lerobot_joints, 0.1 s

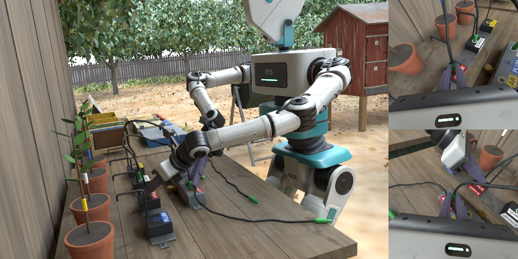R joints 89 3 -113 84 -143 43 81, 584 143 865, 62 44 -65, 57 -82 -1, 13. L joints 73 26 -78 46 -64 46 -56, 721 115 866, 43 -64 -64, -83 -56 0, 13. Torso joints 337. Base. Camera 944 1036 1266, -39 -89 -23, -91 42 -9
{"right_j1.pos": 89.2, "right_j2.pos": 3.1, "right_j3.pos": -112.8, "right_j4.pos": 84.4, "right_j5.pos": -143.1, "right_j6.pos": 42.6, "right_j7.pos": 80.6, "right_grip.pos": 11, "left_j1.pos": 72.5, "left_j2.pos": 26.1, "left_j3.pos": -78.2, "left_j4.pos": 46.2, "left_j5.pos": -63.7, "left_j6.pos": 45.8, "left_j7.pos": -56.1, "left_grip.pos": 10, "t1.pos": 336.8, "forward.pos": 0.0, "left.pos": 0.0, "turn_left.pos": 0.0}

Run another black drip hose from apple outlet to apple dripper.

{"right_j1.pos": 89.2, "right_j2.pos": 3.1, "right_j3.pos": -112.8, "right_j4.pos": 84.7, "right_j5.pos": -143.1, "right_j6.pos": 42.8, "right_j7.pos": 80.6, "right_grip.pos": 22, "left_j1.pos": 72.5, "left_j2.pos": 26.4, "left_j3.pos": -78.2, "left_j4.pos": 46.6, "left_j5.pos": -63.8, "left_j6.pos": 45.7, "left_j7.pos": -55.8, "left_grip.pos": 21, "t1.pos": 337.0, "forward.pos": 0.0, "left.pos": 0.0, "turn_left.pos": 0.0}
